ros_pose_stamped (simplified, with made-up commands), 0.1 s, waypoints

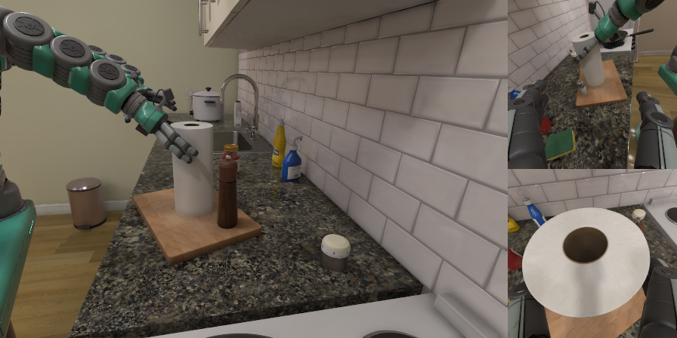R 556 -149 193, 72 -33 -60, -42 -91 -1, 125, tips 0 -72 146, 12 70 147, -12 70 147. L 518 140 242, 11 -92 -38, -96 -1 -27, 126, tips 0 75 145, 12 -74 147, -12 -74 147. Camera 335 -809 380, 49 80 -33, 86 -51 4
right_pose: {position: {x: 0.5560, y: -0.1487, z: 0.1935}, orientation: {x: 0.874, y: -0.195, z: 0.435, w: 0.094}}
right_gripper: {position: 0.1247}
right_thumb: {thumb_x: 0.0000, thumb_y: -0.0717, thumb_z: 0.1457}
right_index: {index_x: 0.0115, index_y: 0.0701, index_z: 0.1469}
right_middle: {middle_x: -0.0115, middle_y: 0.0700, middle_z: 0.1468}
left_pose: {position: {x: 0.5182, y: 0.1398, z: 0.2417}, orientation: {x: 0.534, y: -0.635, z: 0.468, w: 0.305}}
left_gripper: {position: 0.1261}
left_thumb: {thumb_x: 0.0000, thumb_y: 0.0751, thumb_z: 0.1454}
left_index: {index_x: 0.0115, index_y: -0.0741, index_z: 0.1465}
left_middle: {middle_x: -0.0115, middle_y: -0.0741, middle_z: 0.1465}

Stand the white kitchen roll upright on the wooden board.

right_pose: {position: {x: 0.5560, y: -0.1478, z: 0.1937}, orientation: {x: 0.874, y: -0.195, z: 0.436, w: 0.093}}
right_gripper: {position: 0.1245}
right_thumb: {thumb_x: 0.0000, thumb_y: -0.0716, thumb_z: 0.1458}
right_index: {index_x: 0.0115, index_y: 0.0693, index_z: 0.1469}
right_middle: {middle_x: -0.0115, middle_y: 0.0690, middle_z: 0.1468}
